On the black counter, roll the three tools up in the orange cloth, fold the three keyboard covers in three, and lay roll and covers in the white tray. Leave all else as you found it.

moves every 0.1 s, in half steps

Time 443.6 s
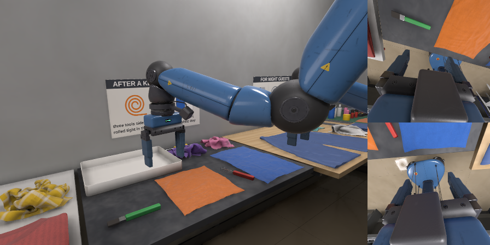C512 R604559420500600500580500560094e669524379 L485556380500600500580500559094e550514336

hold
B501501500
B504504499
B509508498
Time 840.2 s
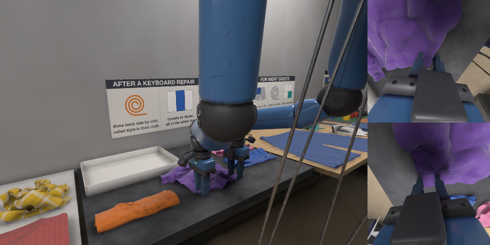C512 R551599436500600501436499577027e605516381 L514599409499600502550502414029e517516332

R495504504 L498504503
R495504504500500500494
R498504503 L497504501498500499494
R498504503500500500494 L496504502
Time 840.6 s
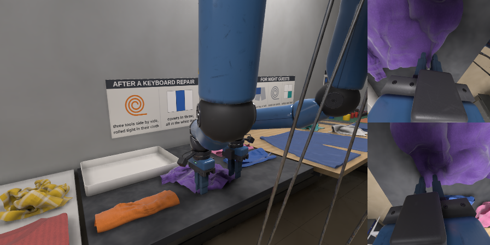C512 R551599436500600501436499577015e604516382 L513599410500600502550502414016e517516333

L497504501498500499496
R498504503500500500495 L499504502
R498504503 L499504502500500500497
R498504503500500500497 L497504501500500500496
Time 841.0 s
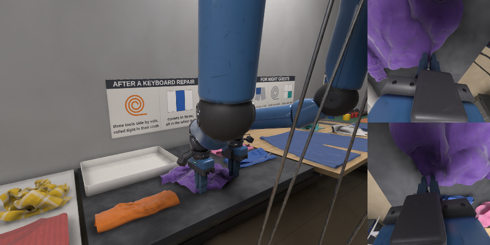C512 R550599437500600501436499577006e603516382 L513599410500600502550502414008e517516333

R498504503 L497504501500500500497
R498504503500500500497 L499504502498500499497
L499504502
R499504502 L496504502
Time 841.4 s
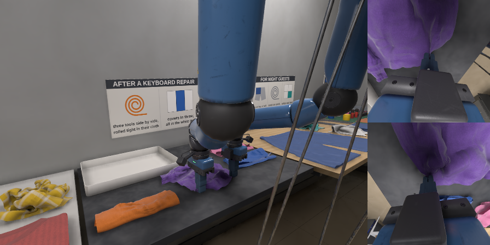C512 R550599437500600501436499577002e603516383 L513599411500600502550501414003e517516334

R498504503
L499504502499500502497
L499504502
L499504502500500500500
L497504501500500500504
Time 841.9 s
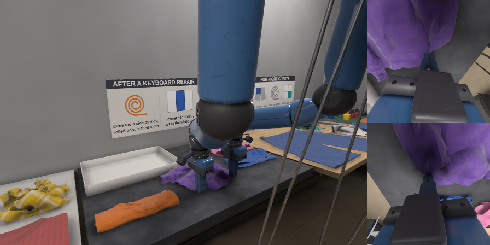C512 R550599438500600501436499577002e603516383 L513599411499600502550502414003e517516334

L498504499
hold
hold
hold
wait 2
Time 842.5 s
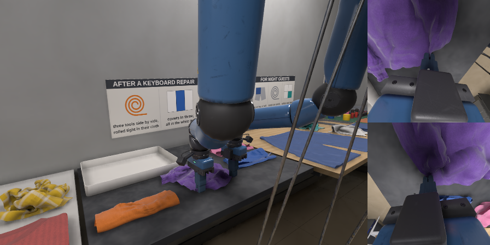C512 R550599438500600501436499577002e603516383 L513599411499600502550502414003e517516334

R499494502502502501500 L496494502500500500500
R496482502 L494484503502500501500
R493462505503502502500 L489464507503500502500
R490442506505504503500 L485446510505500503500
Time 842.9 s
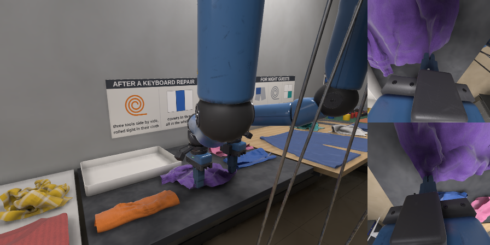C512 R548593439499600503437497578001e604516382 L511593413498600504550504414003e517516333

R490428506507506504500 L482432511507500504500
R488420509509506505500 L479424513509500505500
R485416514509506508500 L476424518510500506500
R482418519511506509500 L475426523511500509500
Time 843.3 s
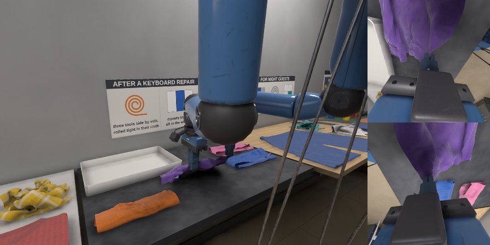C512 R546577441495599509441490580001e606517380 L507579415495599510550511414003e517516330

R481420524514506508500 L473426526513500510500
R479418527516506509500 L472426528516500509500
R479418527515504511500 L471428530516500509500
R479418527516504512500 L471428527517500510500
